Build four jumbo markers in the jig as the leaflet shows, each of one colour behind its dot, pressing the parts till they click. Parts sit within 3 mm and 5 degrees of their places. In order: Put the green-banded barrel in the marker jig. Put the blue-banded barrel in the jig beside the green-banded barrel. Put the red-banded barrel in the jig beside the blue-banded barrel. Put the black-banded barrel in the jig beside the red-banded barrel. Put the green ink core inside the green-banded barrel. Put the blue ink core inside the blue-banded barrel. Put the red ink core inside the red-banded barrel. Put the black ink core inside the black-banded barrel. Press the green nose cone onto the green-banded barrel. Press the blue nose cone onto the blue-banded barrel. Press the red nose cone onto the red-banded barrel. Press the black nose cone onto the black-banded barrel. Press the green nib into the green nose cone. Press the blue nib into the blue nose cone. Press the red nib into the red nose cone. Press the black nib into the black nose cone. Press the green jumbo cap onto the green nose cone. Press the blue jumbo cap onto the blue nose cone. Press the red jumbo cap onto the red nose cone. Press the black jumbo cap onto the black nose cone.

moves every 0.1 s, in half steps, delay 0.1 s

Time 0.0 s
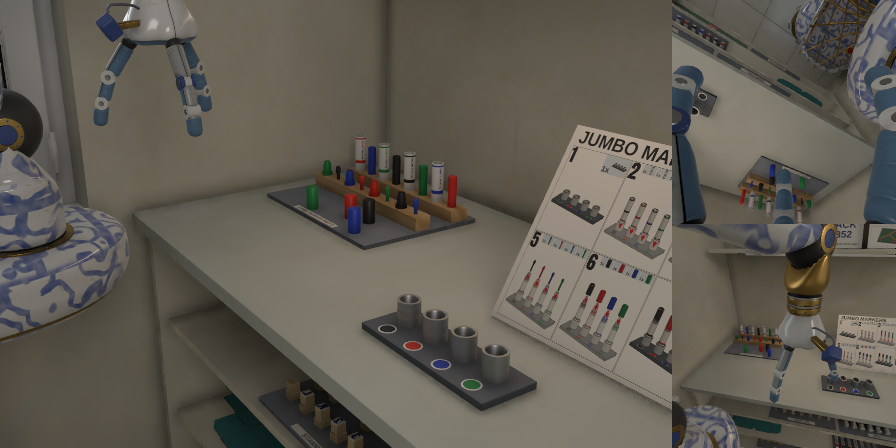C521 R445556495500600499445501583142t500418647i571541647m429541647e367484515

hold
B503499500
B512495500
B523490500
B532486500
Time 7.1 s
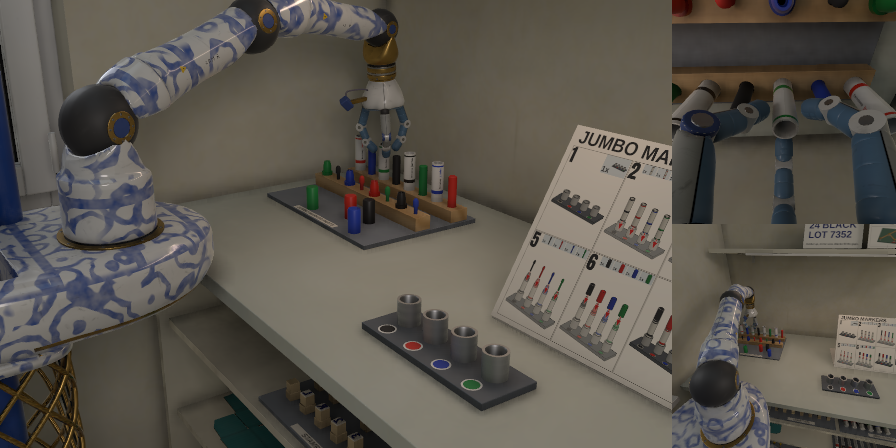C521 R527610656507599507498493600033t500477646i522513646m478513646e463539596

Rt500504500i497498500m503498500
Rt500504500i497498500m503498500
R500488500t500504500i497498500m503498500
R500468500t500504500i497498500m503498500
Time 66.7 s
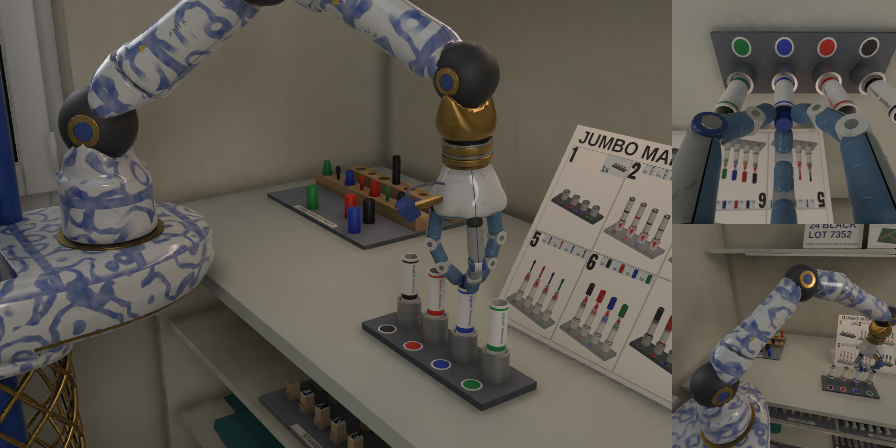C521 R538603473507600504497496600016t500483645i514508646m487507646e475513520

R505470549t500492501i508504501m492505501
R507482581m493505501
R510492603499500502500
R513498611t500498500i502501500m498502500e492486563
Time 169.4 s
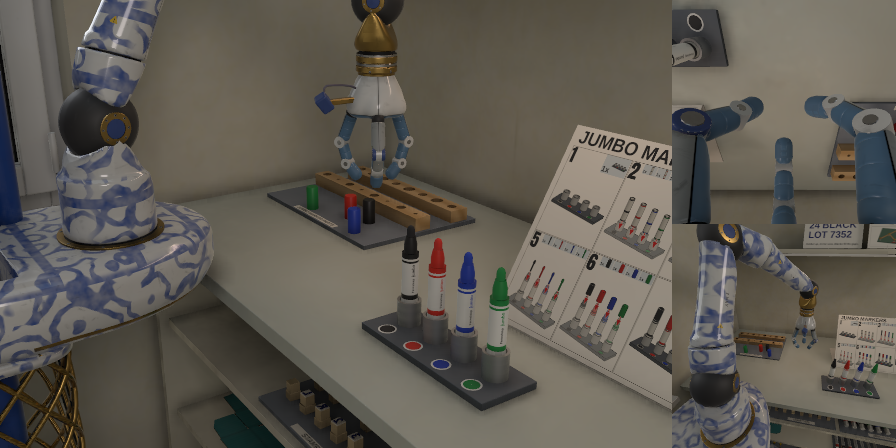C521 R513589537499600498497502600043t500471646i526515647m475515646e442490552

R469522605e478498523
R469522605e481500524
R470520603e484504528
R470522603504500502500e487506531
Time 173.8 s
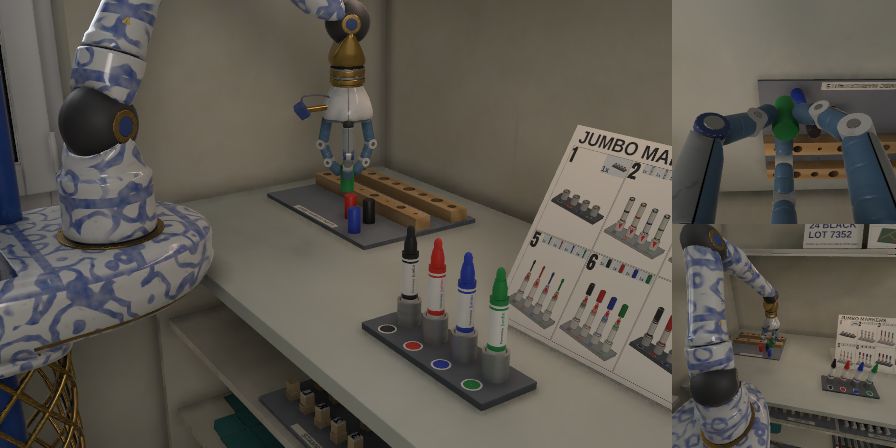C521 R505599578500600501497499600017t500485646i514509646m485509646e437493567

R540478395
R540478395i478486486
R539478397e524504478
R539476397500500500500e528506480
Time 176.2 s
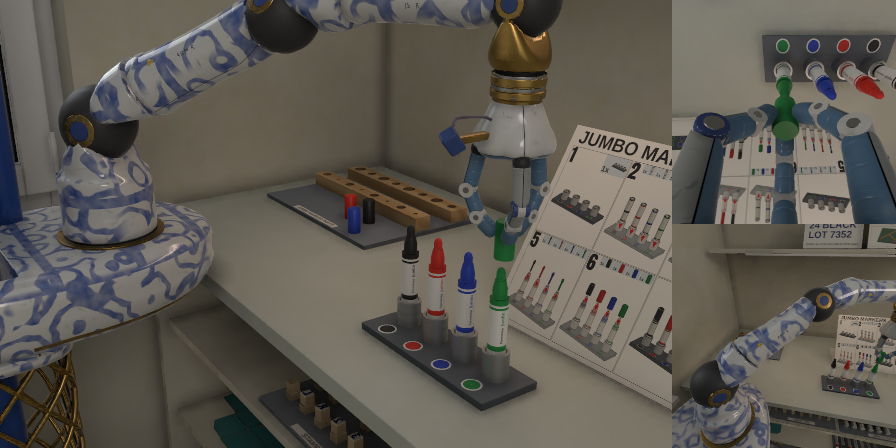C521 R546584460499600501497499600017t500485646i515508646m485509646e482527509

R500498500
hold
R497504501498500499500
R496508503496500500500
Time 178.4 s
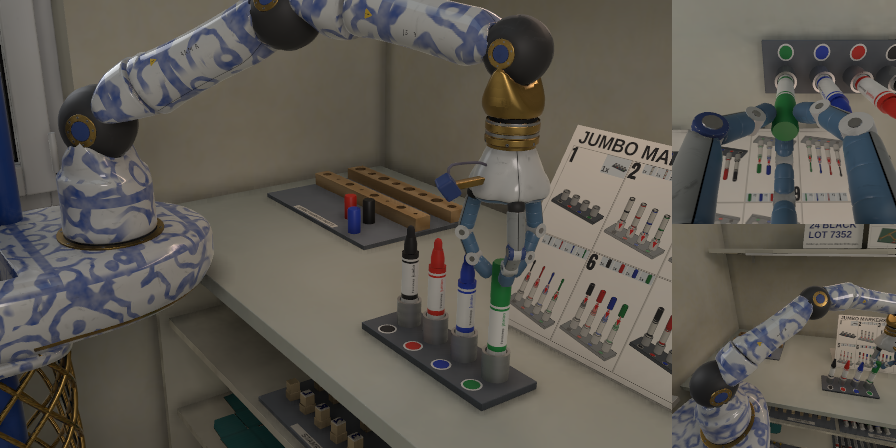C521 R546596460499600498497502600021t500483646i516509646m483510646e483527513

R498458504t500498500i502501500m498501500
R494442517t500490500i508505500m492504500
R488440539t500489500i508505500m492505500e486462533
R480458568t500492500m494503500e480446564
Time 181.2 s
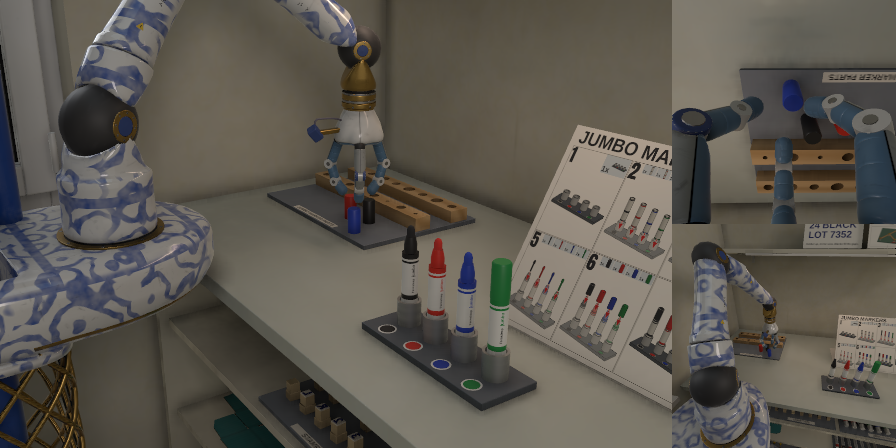C521 R509614590500600499497501600042t500471646i525514646m475514646e445503579

R499508502
hold
hold
R498514499t500502500i498499500m502499500
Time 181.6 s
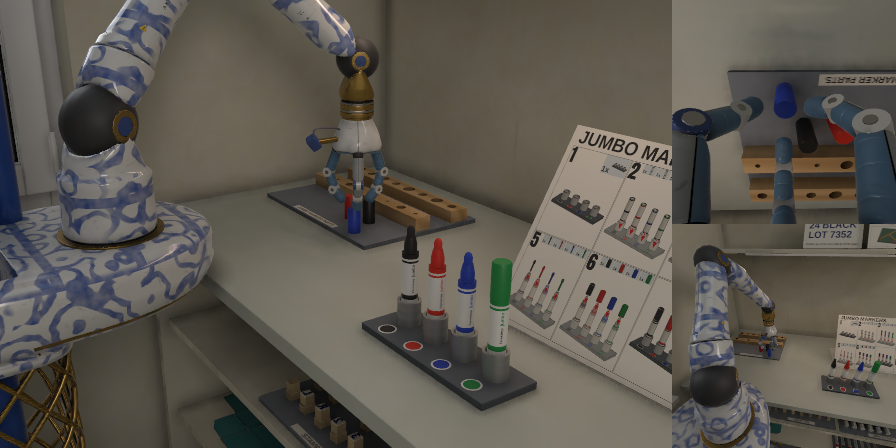C521 R509616591500600500497500600042t500471646i525514646m475514646e445503579

R496530498t500505500i496498500m504498500
R496532498
R498524499t500505500i496498500m504498500
R498512499t500505500i496498500m504498500
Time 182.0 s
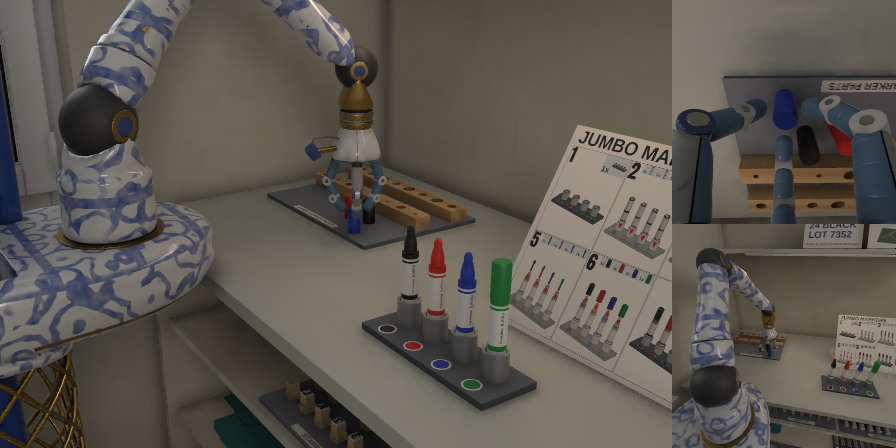C521 R508621591500600500497500600035t500475646i522513646m478513646e447505581

R500504500t500505500
Rt500505500i496498500m504498500
Rt500505500i496498500m504498500
Rt500505500i496498500m504498500
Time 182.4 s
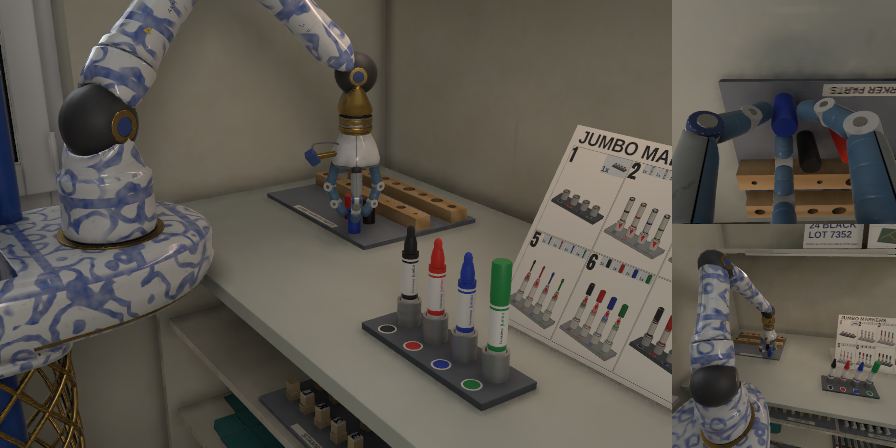C521 R508623591500600500497500600024t500481646i518510646m482510646e448505581

R501496498t500505500i496498500m504498500
R502480496t500504498i495497498m505497498
R503460490t500510494i486491492m514492492
R508440470t500517490i478486485m522487485
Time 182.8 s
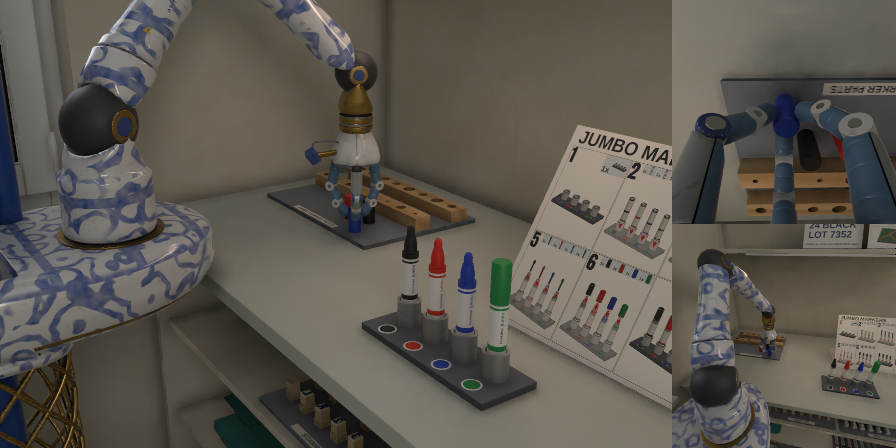C521 R508621590500600500497500600020t500484647i517510647m484510647e447505580

R513430446t500518490i477486485m523487485e483468463
R520436423t500517491e490470457
R524448409i477487485m522489486e502476454
R528458400e510482456
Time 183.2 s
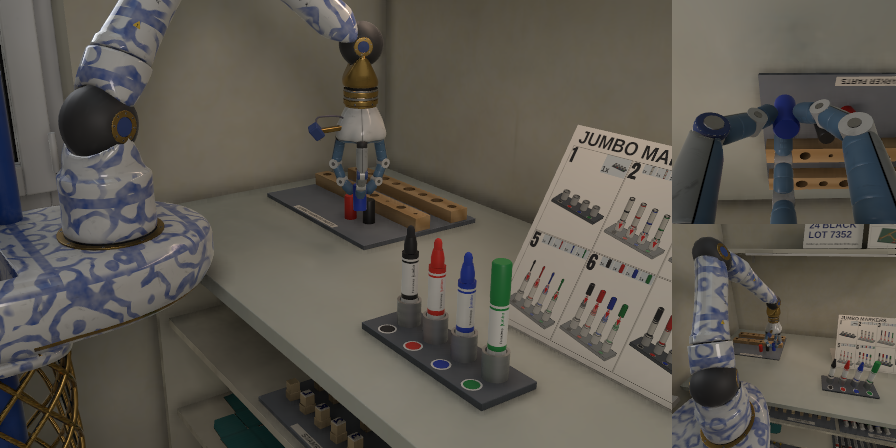C521 R511606577500600500497500600017t500485646i516509646m485508645e444497570

R529464399500500500500e513488460
R529468399
R530470397
R528470396
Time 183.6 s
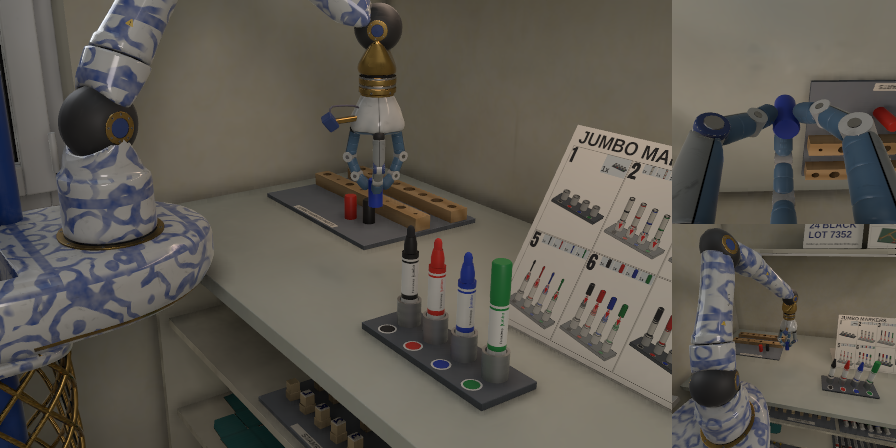C521 R517599556500600501497499600017t500485646i516509646m485508645e447495561

R528468396500500500500
R528468396
R530470397e531508473
R530470397e533512474
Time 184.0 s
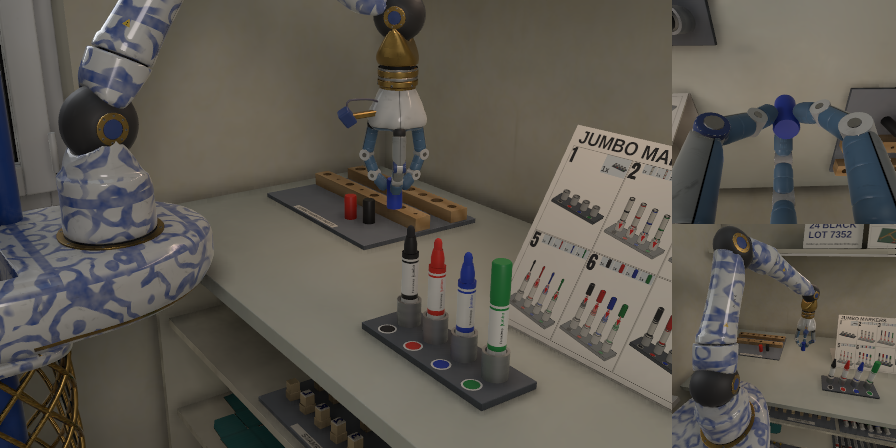C521 R522593536500600501497499600017t500485646i516509646m485508645e451495555

R529470399e535514468
R528470396
R528470396m523490486
R528470396
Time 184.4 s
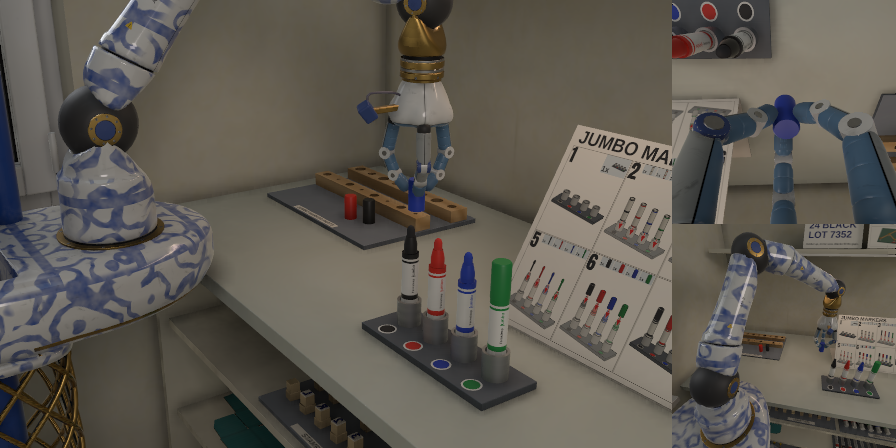C521 R529586511499600501497499600017t500485646i516509646m485508645e461499545

R528470396
R528474396
R528478396
R528492402e543544443
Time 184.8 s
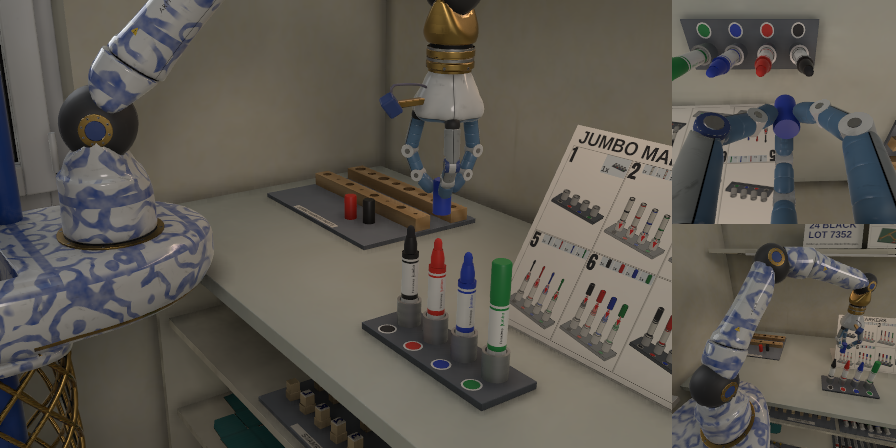C521 R534580488499600501497499600017t500485646i516509646m485509645e470505533

R523506416e539544448
R516522445e525532463
R508528470e513518482
R503520490
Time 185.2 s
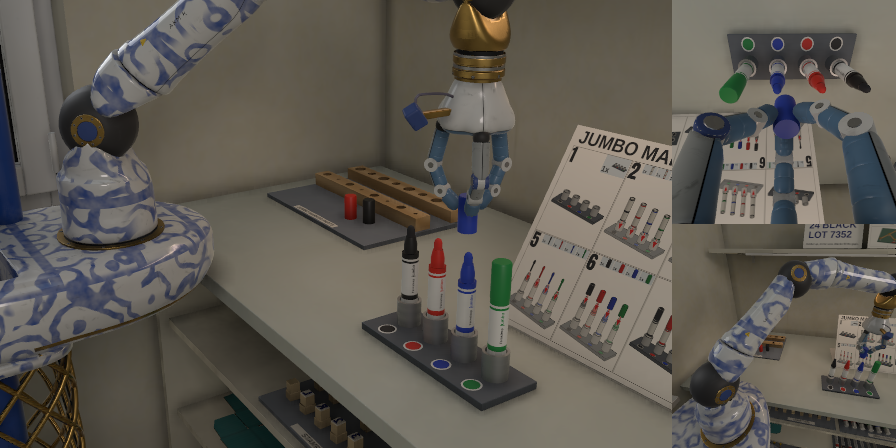C521 R538581474498600501497499600017t500485646i516509646m485509645e476512525

R502508496
hold
hold
R499502502
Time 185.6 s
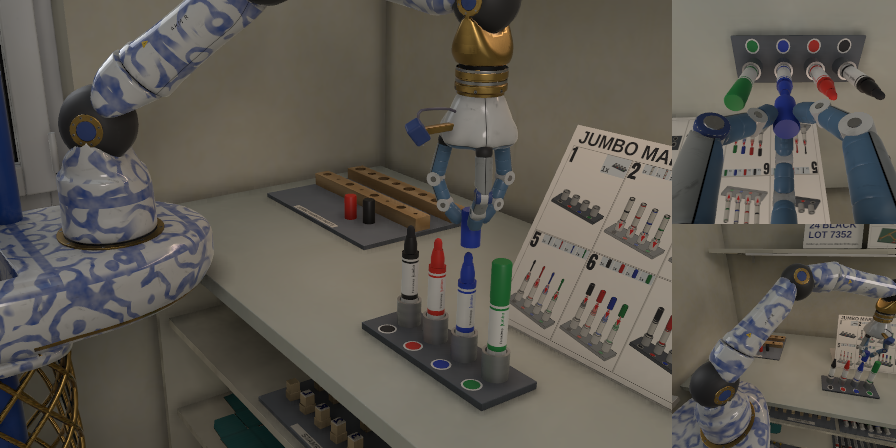C521 R539584472499600500497500600017t500485646i516509646m485509645e477513524

R497506501499500502500t500516491i476488485m522490487
R498508499
R500510500
R500516500
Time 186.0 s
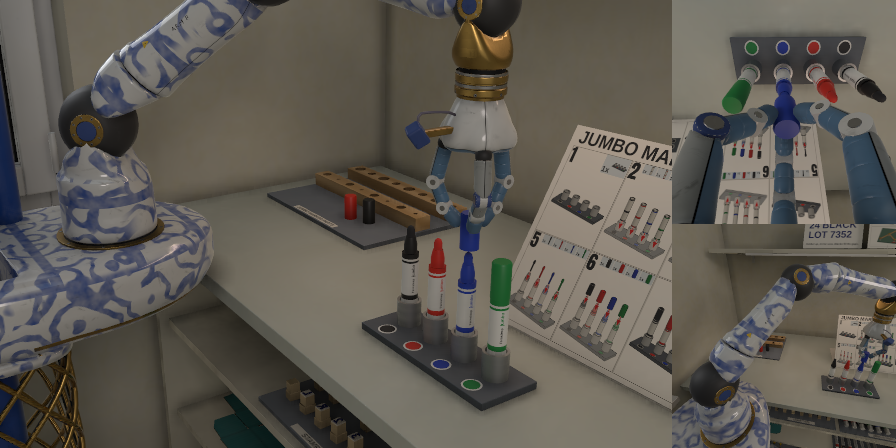C521 R538585472498600500497500600017t500485645i516509646m485509645e477514524

R500524500
R500534500
R500540500
R500536500
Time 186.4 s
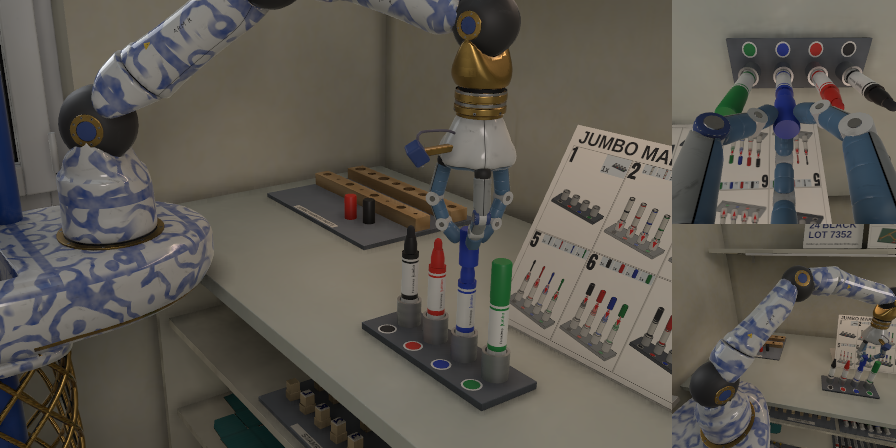C521 R538592472498600500497500600017t500485645i516509646m485509645e478515524

R501528498
R500520500
R502514501
R502514501
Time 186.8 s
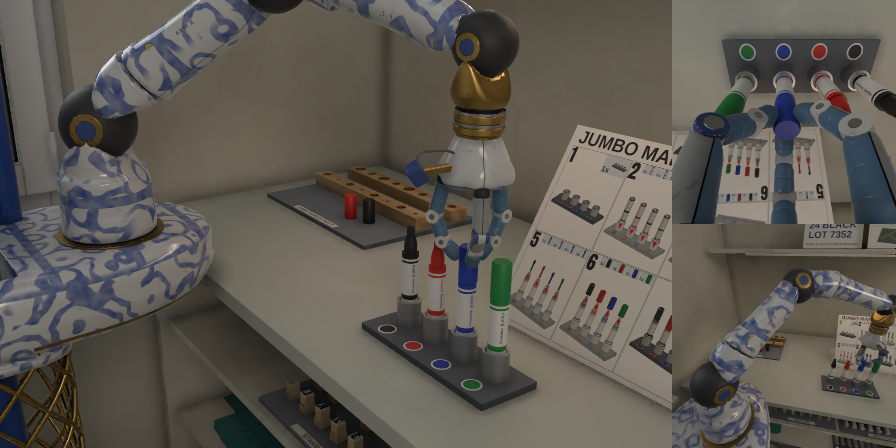C521 R538596472498600500497500600017t500486645i515509646m485509645e479516524

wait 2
R500508500t500508497i487493494m512495495
R500504500t500499500i499500500m501500500
R502500501i501500500m499500500
R502496501t500499500i501501500m499501500
R500478500t500499500i501501500m499501500
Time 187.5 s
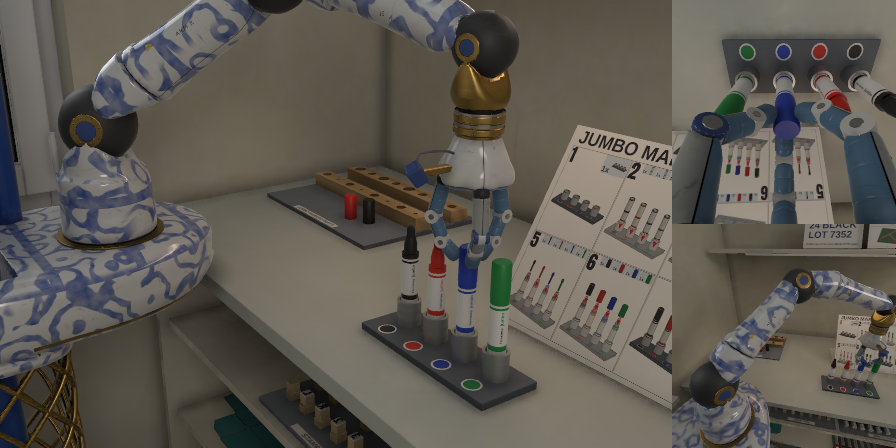C521 R538596472498600500497500600021t500484646i517510646m483510646e479516524

R499458502t500498500i501501500m498501500
R495444515t500489500i508504500m492504500e487482514
R492442534t500489500m492504500e480472528
R485456564i506503500e471462546
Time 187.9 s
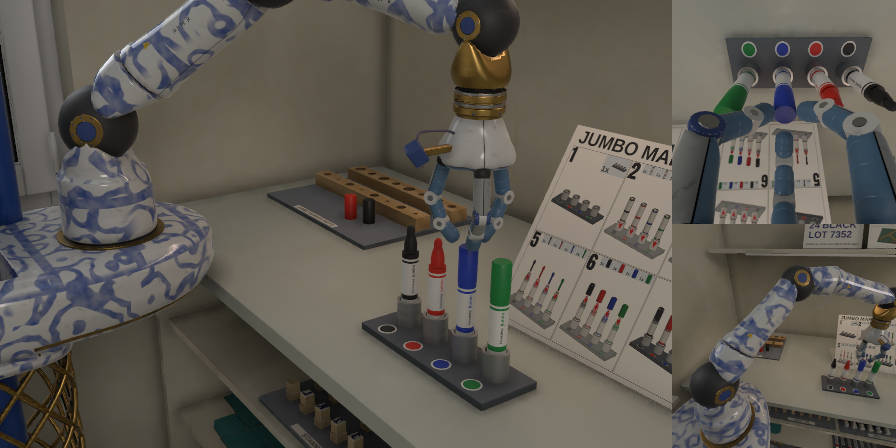C521 R538587474498600500497500600032t500477646i521513646m479512646e476512527

R478476587t500496500
R475496601t500498501
R473510605
R474518608
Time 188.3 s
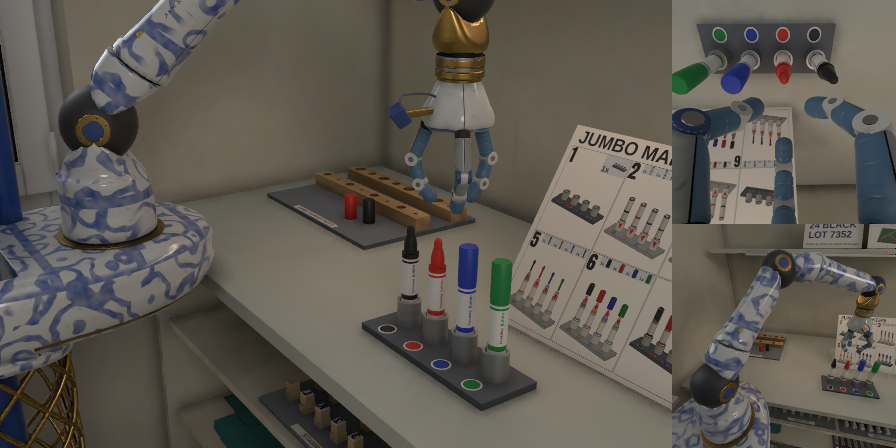C521 R534583493499600500497500600042t500471646i525515646m475515646e467503540

R474520608e460476554
R474520608e462480551
R473520605e461482543
R473520605e464484538
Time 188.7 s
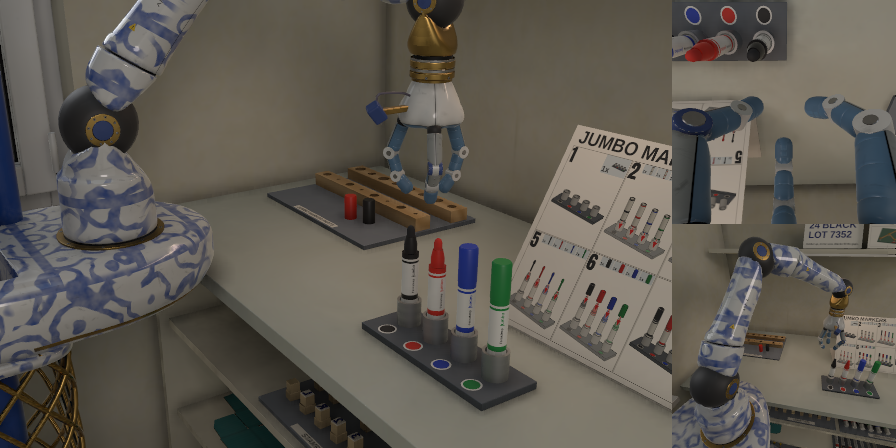C521 R529587516499600500497500600043t500471647i525515646m475515646e458498550

R473522605e465488536
R473522605e467492535
R473520605e470494534
R475520606
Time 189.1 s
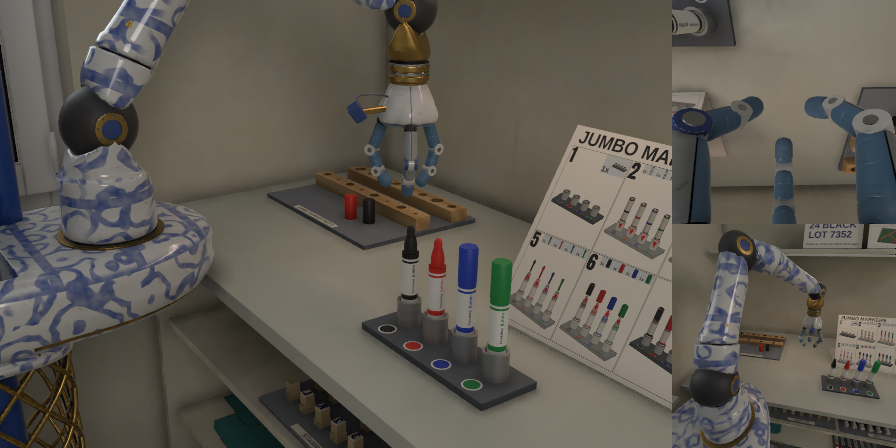C521 R523592539499600500497500600043t500471647i525515646m475515646e451495558

R475522606
R473522605500500500500
R473520605
R473520605e481508540
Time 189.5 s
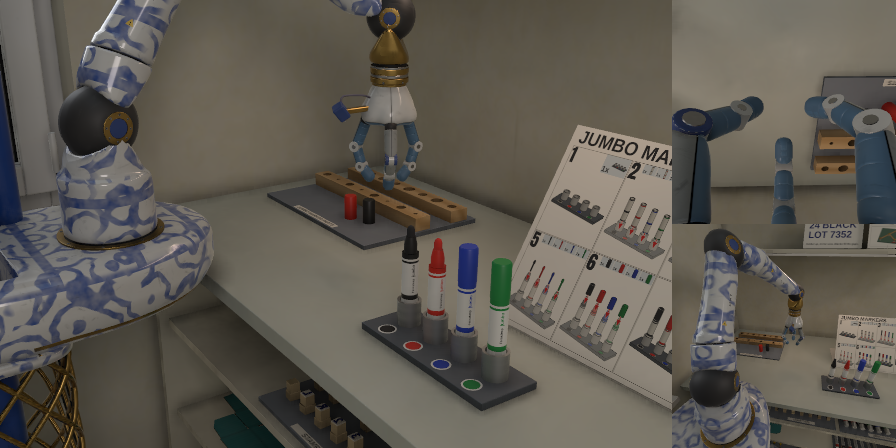C521 R518597562500600499497500600043t500471647i525515646m475515646e446496565

R473522605e483512543
R473522605e483514543
R474522603e486518542
R476524604e488522543
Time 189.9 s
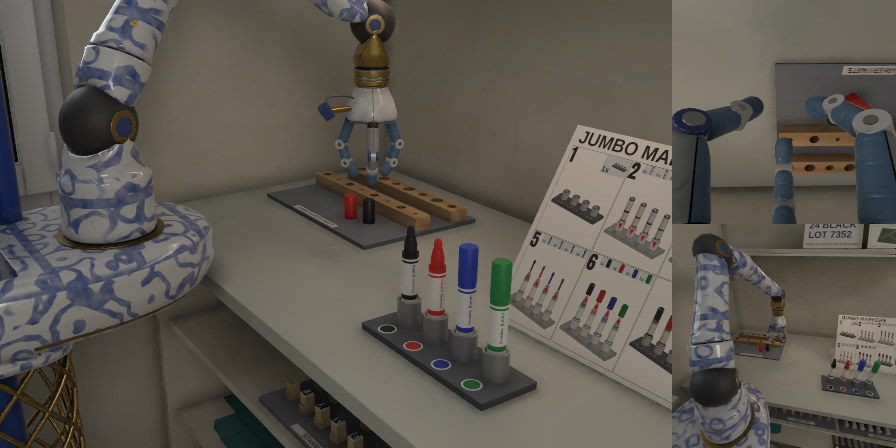C521 R514601581500600499497501600043t500471647i525515646m475515646e443498572

R475530601e492526545
R477540593
R481548580
R487548554
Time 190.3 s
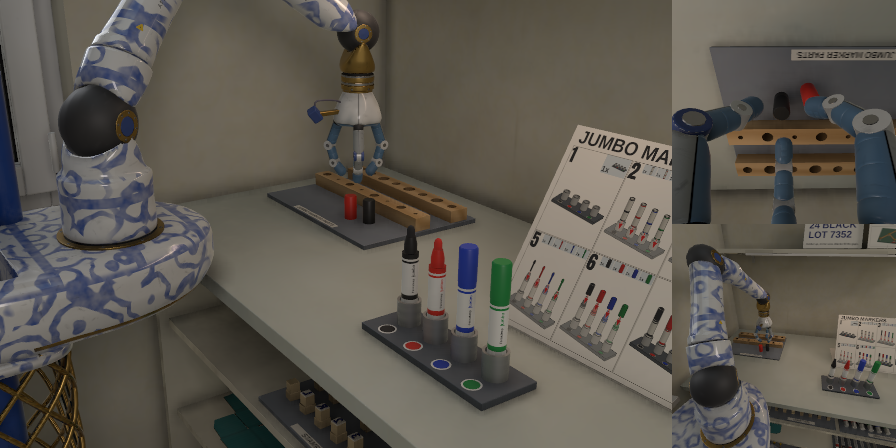C521 R509609605500600500497500600043t500471647i525515646m475515646e442505585

R494540526
R498522508
R500508500
hold
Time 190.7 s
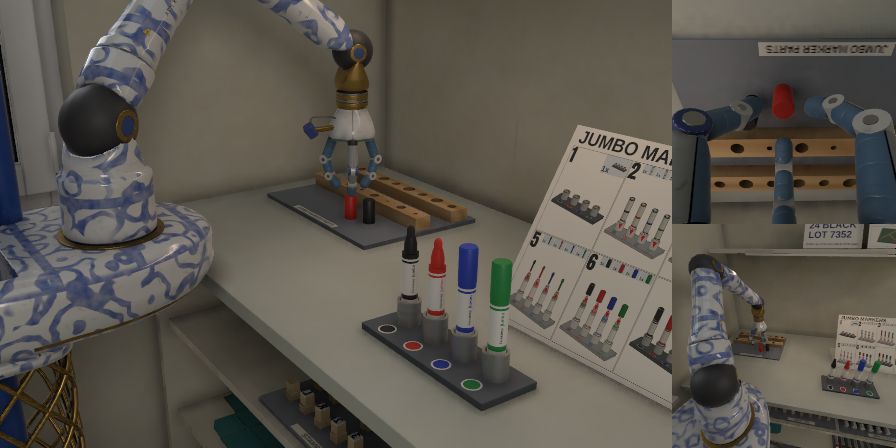C521 R507616611500600500497500600043t500471647i525515646m475515646e443508587

hold
R501514498t500503500i498499500m502499500
R499530497t500505500i496498500m503498500
R499534497t500505500
